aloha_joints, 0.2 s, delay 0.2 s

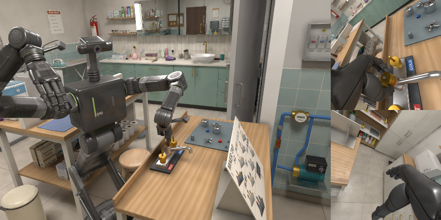R joints 139 65 -84 100 -82 105 -144, 369 -343 464, 0 0 -100, 100 0 0, 96, tips 15 -12 123, 21 106 124, 4 106 125, -13 107 122, -28 104 102. L joints 103 18 -111 87 116 -112 -160, 399 141 114, -4 4 -100, 70 -71 -6, 36, tips 16 -22 124, 23 -73 126, 6 -73 126, -10 -43 56, -22 -42 51. Torso joints 328. Base. Camera 1116 -592 703, -65 66 -37, 72 69 -4
[1.792, 0.312, -1.939, 1.515, 2.023, -1.946, -2.787, 0.37, 0.016, -0.022, 0.124, 0.023, -0.073, 0.126, 0.006, -0.073, 0.126, -0.010, -0.043, 0.056, -0.022, -0.042, 0.051, 2.433, 1.140, -1.461, 1.748, -1.433, 1.841, -2.511, 1.00, 0.015, -0.012, 0.123, 0.021, 0.106, 0.124, 0.004, 0.106, 0.125, -0.013, 0.107, 0.122, -0.028, 0.104, 0.102, 0.328, 0.000, 0.000, 0.000]

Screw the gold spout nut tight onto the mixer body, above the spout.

[1.774, 0.405, -1.940, 1.406, 2.266, -1.828, -2.382, 0.48, 0.015, -0.016, 0.124, 0.023, -0.077, 0.125, 0.006, -0.078, 0.126, -0.010, -0.041, 0.065, -0.021, -0.039, 0.058, 2.434, 1.138, -1.461, 1.749, -1.432, 1.841, -2.508, 1.00, 0.015, -0.012, 0.123, 0.021, 0.106, 0.124, 0.004, 0.106, 0.125, -0.013, 0.107, 0.122, -0.028, 0.104, 0.102, 0.328, 0.000, 0.000, 0.000]
